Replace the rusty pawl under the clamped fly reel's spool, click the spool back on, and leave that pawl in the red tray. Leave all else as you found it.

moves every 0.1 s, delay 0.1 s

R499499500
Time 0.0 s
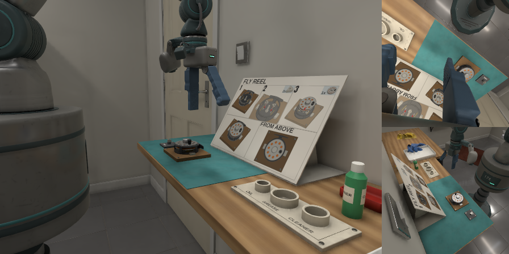C510 R502519414500600500430500572090e441381402

B499496500
B495484500
B490469500
B485456501
B483448501
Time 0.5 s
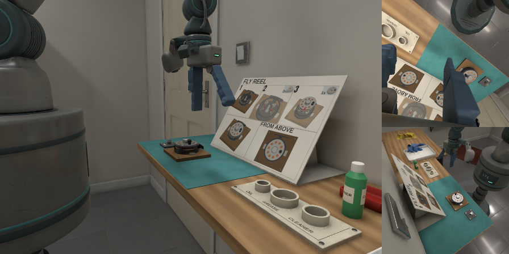C510 R507518404500600500430500572090e446381391

B482446501
B484450500
B487459500
B491472500
hold
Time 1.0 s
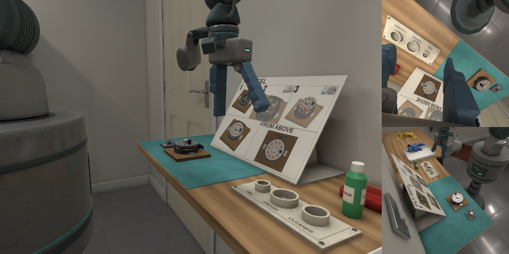C510 R518519383500600500430500572090e456382372

R497498502
hold
hold
hold
hold
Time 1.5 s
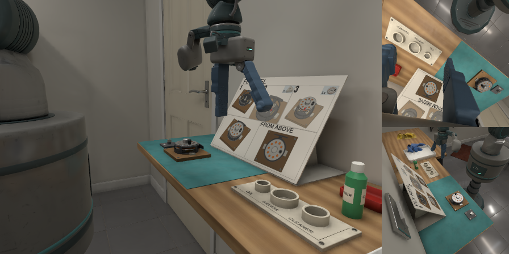C510 R518519382500600500430500572090e457381369

hold
R498499502500499500460
R495499509500496500460
R492500518501491500460
R487501532501485501460
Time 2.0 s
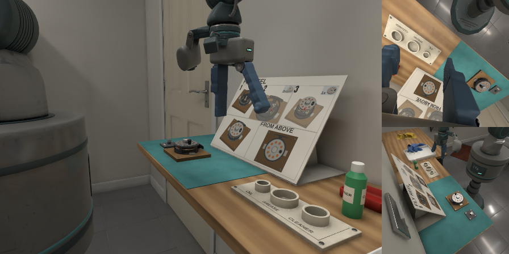C510 R517519384500600500428500569076e457381370

R484502543501479502466
R480503554501474502500
R477503560502470503500
R476503563502469503500
R476503563502469503500
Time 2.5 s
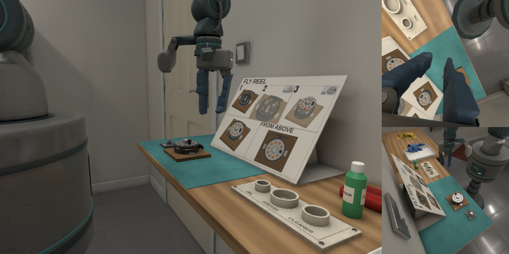C510 R508520410496600501405496532030e456382380

R476503563501469503500
R476503563501469504500
R477503559501471504500
R479504554501473503500
R483510544501478503500
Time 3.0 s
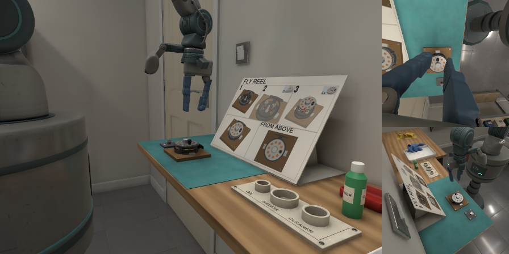C510 R496523441491600497403490479030e454387397

R487516535500483502500
R492522522500489502500
R495523512501494501500
R498519503
R499512499
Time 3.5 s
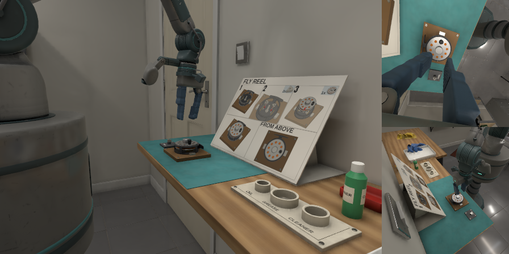C510 R491533455489599494410487457030e456396410

hold
R500501499
hold
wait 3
R499498498
R499497498
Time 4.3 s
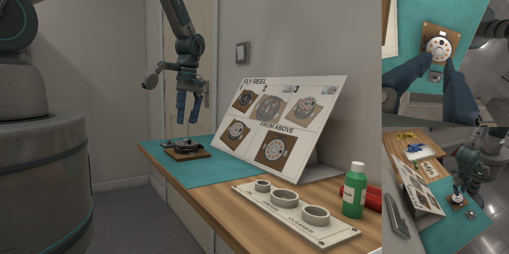C510 R491535455489599495410488458030e458397412

hold
hold
hold
R500511497
R500523495
R501530494
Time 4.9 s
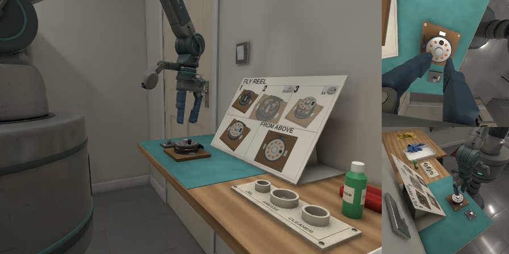C510 R491538454489599495410488458030e460400413

R501527496
R500522497
R500517499
R501512500
R501507500
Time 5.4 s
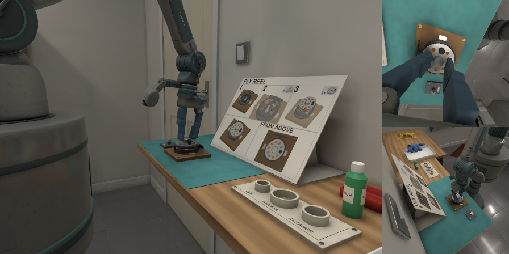C510 R492549452489599495410488458030e464405417

R500503500
hold
R500500499500499500490
R500500499500499500490
R500500499500500500490
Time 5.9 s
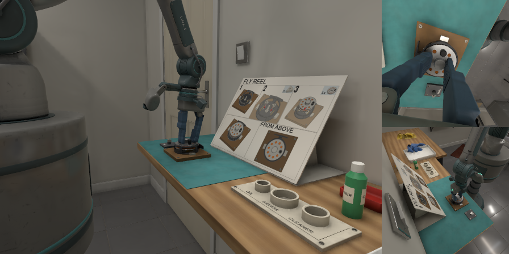C510 R492552453489599495411488457028e465407418

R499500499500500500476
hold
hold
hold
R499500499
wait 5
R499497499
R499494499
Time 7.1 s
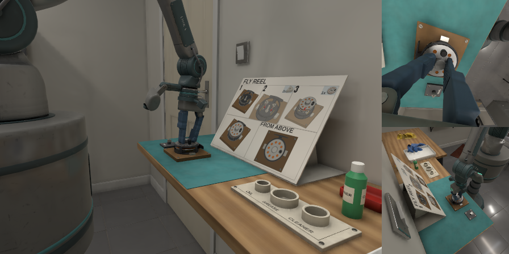C510 R492552453488599495411487457023e465407418

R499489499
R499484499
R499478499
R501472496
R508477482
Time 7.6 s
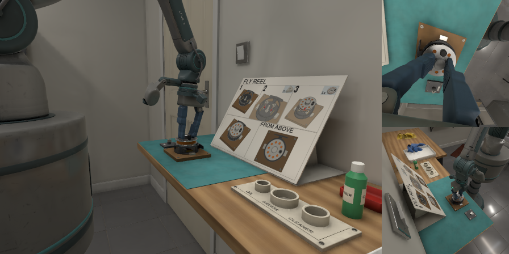C510 R492546453489599495411488457024e462403415

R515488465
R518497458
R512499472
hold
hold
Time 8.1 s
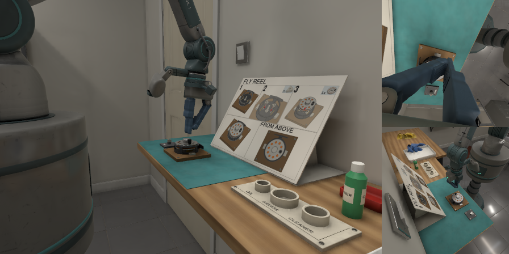C510 R499540439489599495411488457000e464398406

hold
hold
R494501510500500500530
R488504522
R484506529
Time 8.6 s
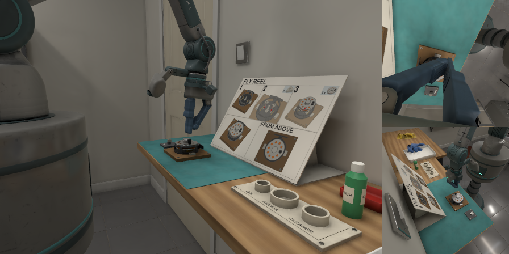C510 R498540440489599495411488457000e464398407

R484506528
R488504521
R493502514
R496500506
hold
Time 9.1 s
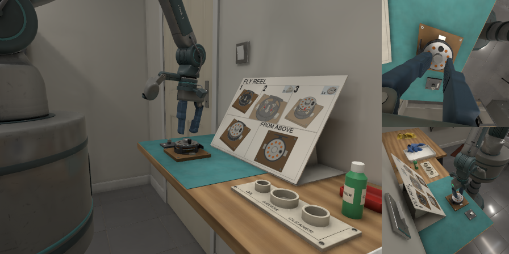C510 R492543453489599494411487457030e461402415

R500499499
hold
hold
hold
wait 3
R500506498
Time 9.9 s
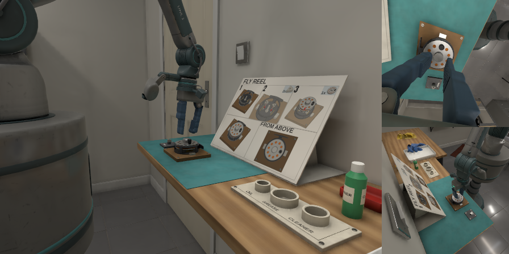C510 R491544453489599495411487457030e461402415

R500513497
R500516497
R500514499
R501510500
R502506500
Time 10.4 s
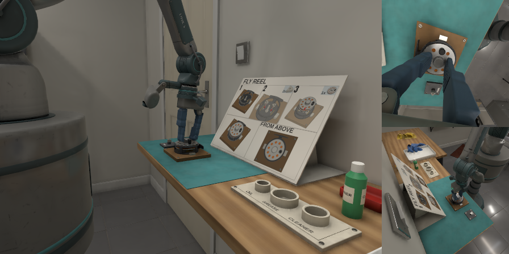C510 R492550453489599495411487457030e464406417

hold
hold
R500500499500500500490
R499500499500500500490
R499500499500500500490
R499500499500501500476
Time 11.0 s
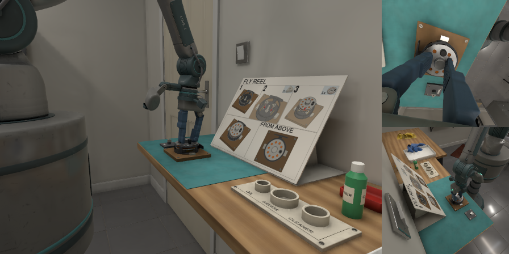C510 R492551453489599495411488457024e465407418

hold
hold
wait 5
R499497499
R499494499
R499490499
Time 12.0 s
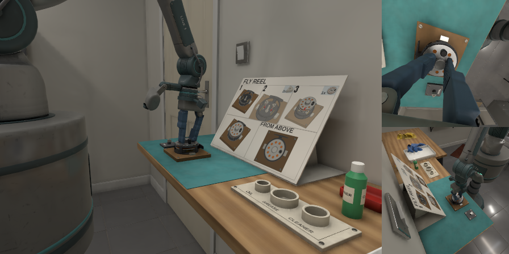C510 R492551453489599495410487458023e465407418

R499486499
R500478498
R501472495
R507476481
R515487466
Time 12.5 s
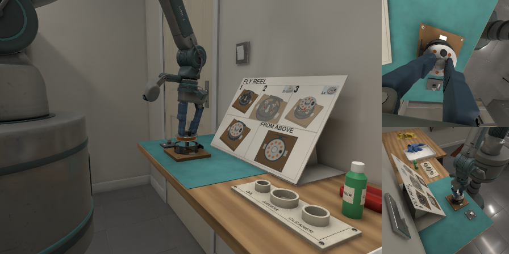C510 R492543452489599495410488458023e461401414

R521497453500500500500
R523502450
R521508453
R517515460
R510524475
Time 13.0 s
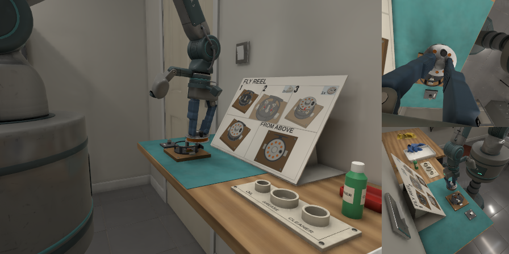C510 R502541431489599496410488457023e467398402

R504530489
R500528497
R499520500
R499512500
R499507500500500500510
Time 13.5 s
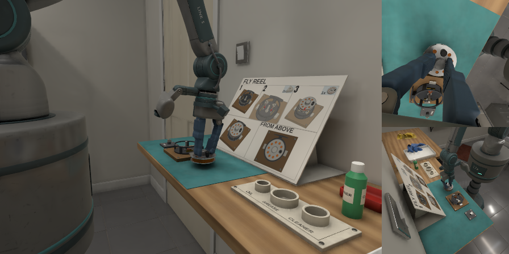C510 R506555424489599495410488457023e476406403

R499503499500500500506
hold
R499500500
hold
hold
R499489500
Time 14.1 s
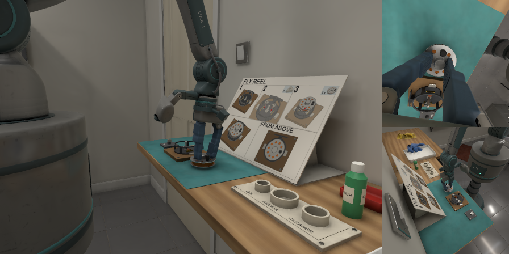C510 R506557424489599495410488457029e477407404

R498479501
R495473508501498499500
R491475517501497498488
R486484532502495496500
R481494544502493495500
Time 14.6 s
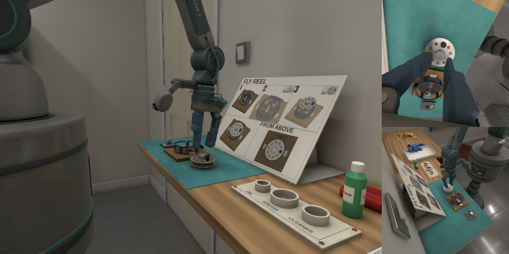C510 R504548428491599496411490455027e471401402

R479499547503492495500
R481499543503493496500
R485500533503494497500
R489502525502496498500
R493505514502498499500
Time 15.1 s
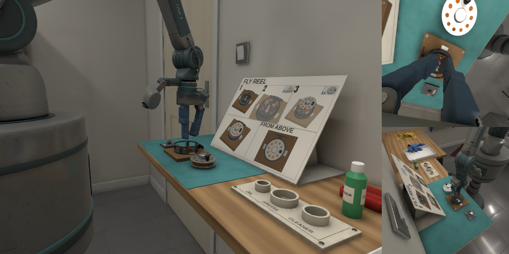C510 R495547449499600499417498445017e461400413

R496506506501499499500
R499504500
hold
hold
hold
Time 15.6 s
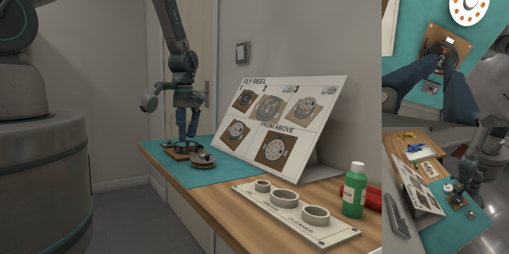C510 R493549453500600500418500443017e461402416

hold
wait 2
R499508500
R499517500
R499520500
R499516500
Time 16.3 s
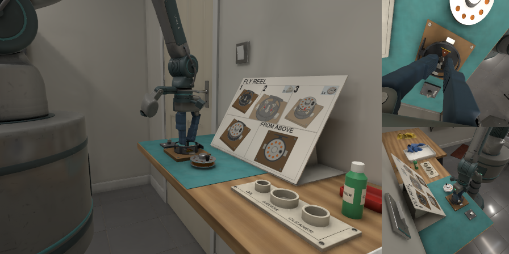C510 R493554453500600500418500443017e462405418

R499511499
R499507499
R500502499
hold
hold
R500500499
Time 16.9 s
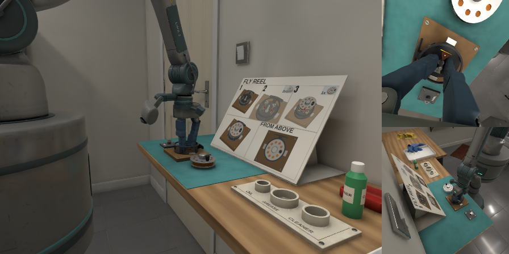C510 R493558453500600500418500443017e464408420

R501499499
R503499499
R503499499
R502498499
R502497499
R502496499
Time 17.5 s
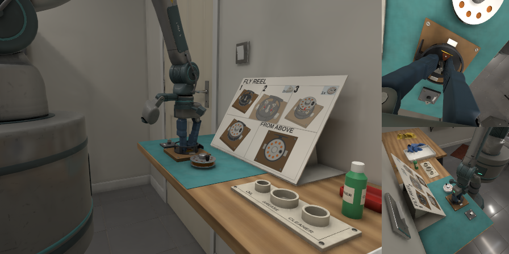C510 R494558453500600500418500443017e464409420

R502495499
R502494499
R502494500
R502495500
hold
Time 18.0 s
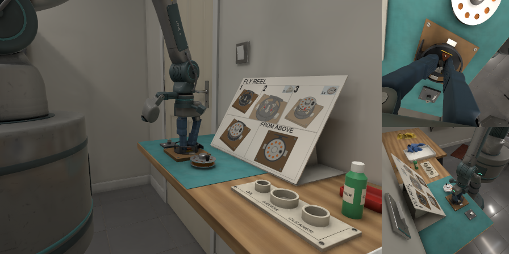C510 R494557453500600500418499443017e464408419

R502497499
hold
R502497498
hold
R502498497
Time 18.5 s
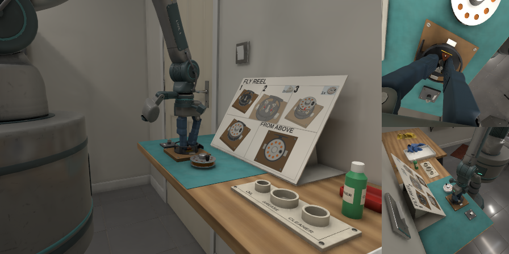C510 R494556453500600500418500443017e464407419

R502498496500500500500
R501498496497503504500
R500498495494505508500
R499499495495504507500
hold
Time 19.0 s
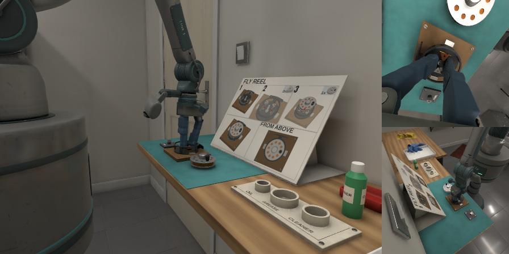C510 R494556452492600495416491447017e466409419

hold
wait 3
R500499500
hold
R499499500
hold
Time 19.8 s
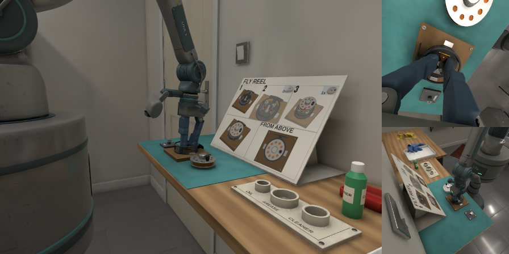C510 R494556452491599494416490447017e466410419

hold
hold
R499499501502498497500
R498500503505496494500
R497501503505496493500
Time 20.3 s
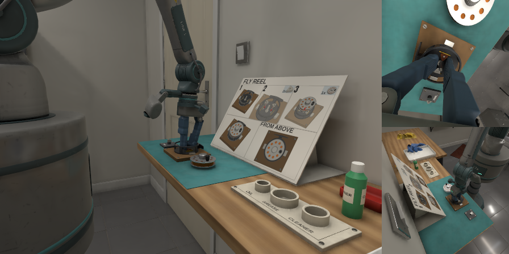C510 R494556452494600496416493446017e466409419

R497502502503498495500
R499503501
R500503500
hold
hold
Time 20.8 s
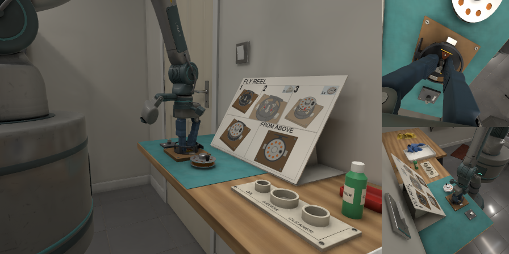C510 R493558453500600500418500443017e464408420

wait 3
R499500498
hold
hold
R500500498500499500500
R501499498
R503499498500500500500
R503499499
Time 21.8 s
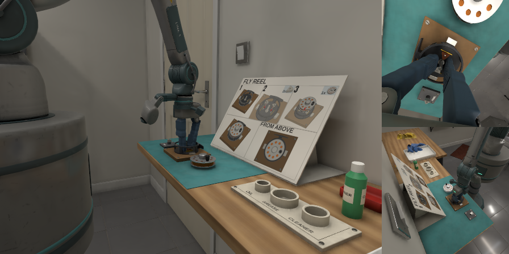C510 R493558453500600500418500442017e464408420

R502499499
R501498500
R501496500
R501495500
R501495499
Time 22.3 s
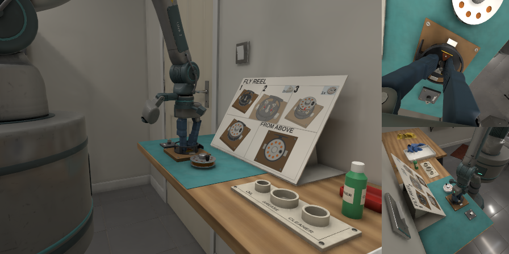C510 R494557453500600500418500443017e465408420

R501495499
hold
hold
R501497499
hold
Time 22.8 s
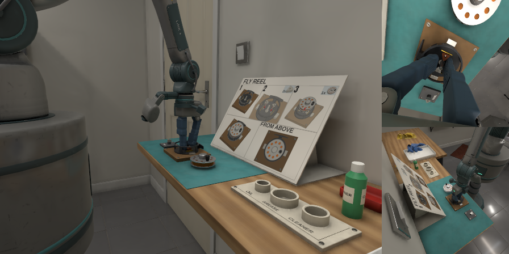C510 R494557453500600500418500443017e464408419

R501498498
R502498498
R502498497
R502498497500500500500
R501499496497503504500
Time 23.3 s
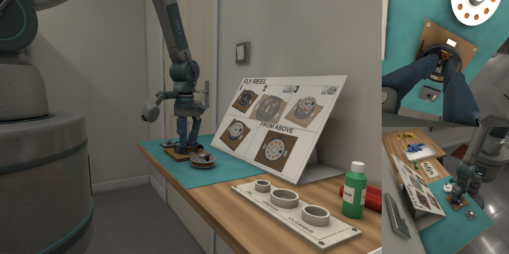C510 R494556453499600500418500443017e464407419

R500499495494505508500
R499499495495504507500
hold
hold
hold
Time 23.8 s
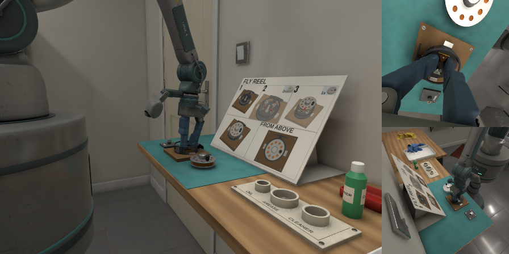C510 R494556451491599495416489447017e467410419

hold
hold
hold
R499498500
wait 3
R499499501503500495500
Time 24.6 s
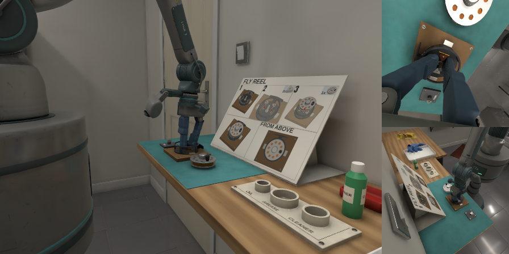C510 R494556452491599495416490447017e466409419

R497500503505500491500
R496499505505500492500
R498499505
R501499503
R501500501
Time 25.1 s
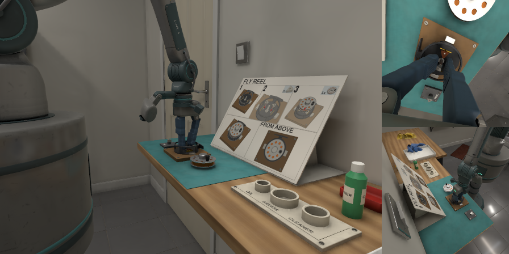C510 R493556454501600500415501447017e463407419

R501499500
R501499500
R501499500
R501499500
hold
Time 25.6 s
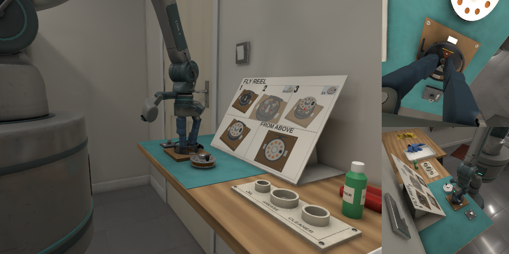C510 R494557454500600500415500447017e464408420

hold
R498499498
R496498496
R497497496
R498496497
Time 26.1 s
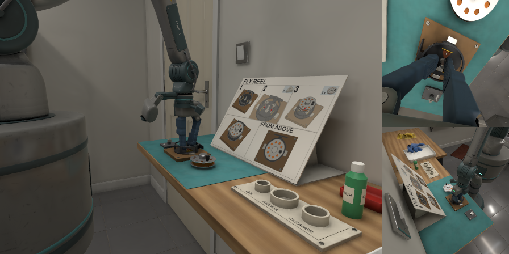C510 R493556454500600500415500447017e463407419

R499497498
hold
hold
R500501499500497500500
R500504499500495500500
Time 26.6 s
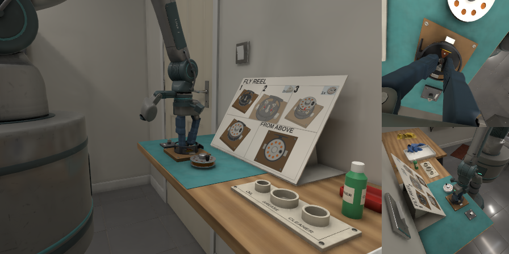C510 R493556453500600500416500446017e463407419

R500505499500496500500
R500504499
hold
hold
hold
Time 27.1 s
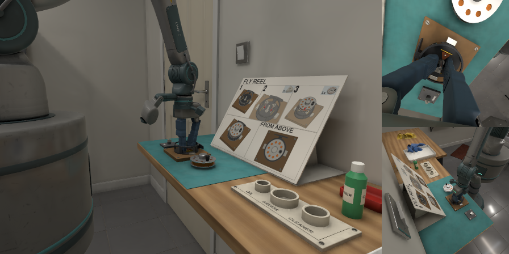C510 R493558453500600500418500443017e464408420

R500499499
R501499499
R502499499
R503499499
R502498499
R502497500
R502496500
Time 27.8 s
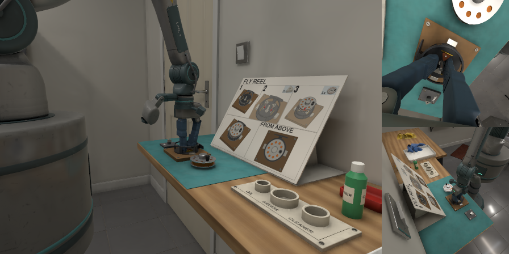C510 R494558453500600500418500443017e465408420

R502495500
R501494499
R501494499
hold
hold
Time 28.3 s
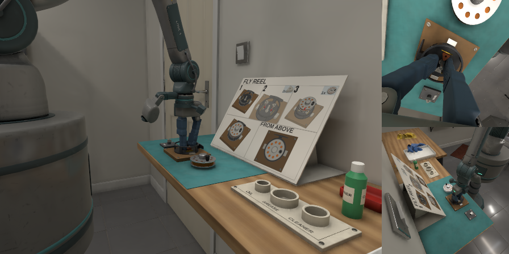C510 R494556453500600500418500443017e464407419

hold
R502498499
R502497498
hold
R502498498
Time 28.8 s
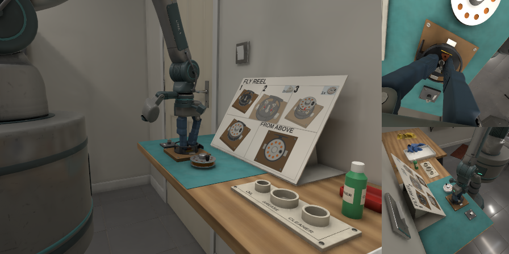C510 R494556453500600500418500443017e464407419

R502499498500500500500
R501499498497502504500
R499498498494505508500
R499499498496504507500
hold
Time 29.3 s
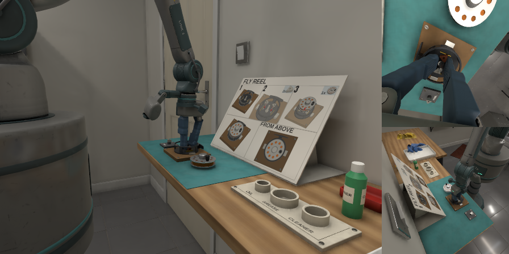C510 R494556452494600496416493446017e466409419

hold
hold
R499500499499500502500
R500502499498500503500
R500503499498500502500
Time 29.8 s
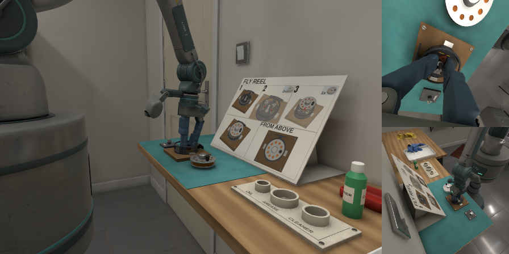C510 R494556452490599495416489447017e467410419

R500503499
hold
R501500499
R501499499500500500495
hold
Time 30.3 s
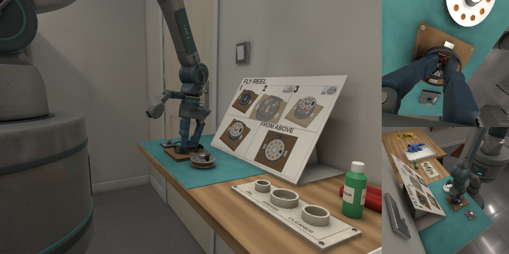C510 R494558451488599493416486447016e468412420

hold
hold
hold
hold
R500497499
R500495499
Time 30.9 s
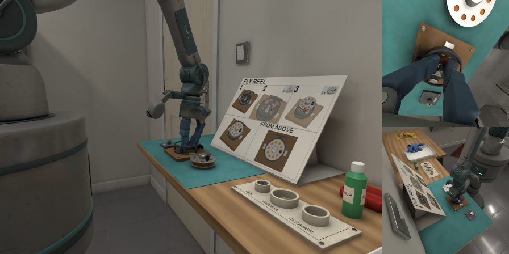C510 R494558452488599493416486448015e468412420

R500492499
R499488499
R499481499
R499476500
R499478500
